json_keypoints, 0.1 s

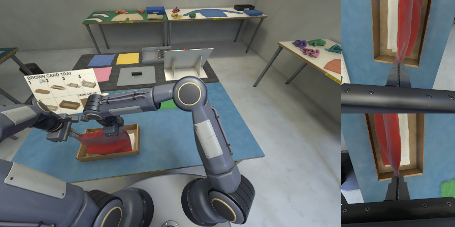R 389 205 203, 17 0 -98, 98 0 17, 2. L 390 413 202, 17 0 -99, -99 0 -17, 2. Base. Camera 47 -8 735, 62 -8 -78, -13 -99 0
{"right": {"points": [368.6, 205.0, 321.2, 378.6, 205.4, 201.1, 400.3, 205.5, 204.9]}, "left": {"points": [369.9, 413.8, 320.5, 379.6, 413.5, 200.4, 401.3, 413.5, 204.2]}, "base": [0.0, 0.0, 0.000]}

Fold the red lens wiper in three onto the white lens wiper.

{"right": {"points": [380.5, 205.5, 310.3, 391.7, 206.0, 190.4, 411.4, 206.1, 193.9]}, "left": {"points": [381.6, 413.4, 309.4, 392.1, 413.2, 189.3, 412.9, 413.1, 193.0]}}
